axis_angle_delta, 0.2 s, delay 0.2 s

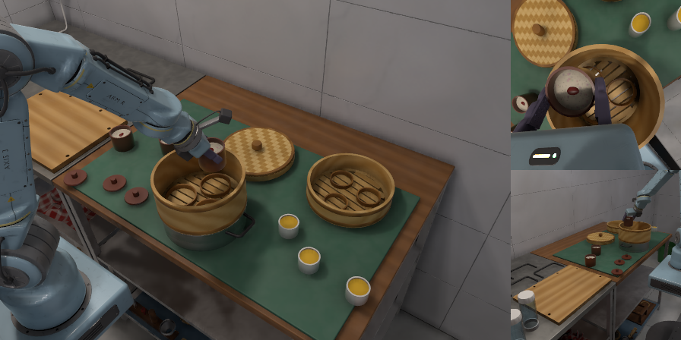R 468 -147 206, 49 -28 -82, -50 -87 0, 65. Camera -89 -676 865, 59 44 -68, 58 -81 -3

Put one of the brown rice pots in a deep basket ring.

position: 0.0 0.0 -5.4; rotation: 0.71 -0.63 0.33 0.1; gripper: 5.5
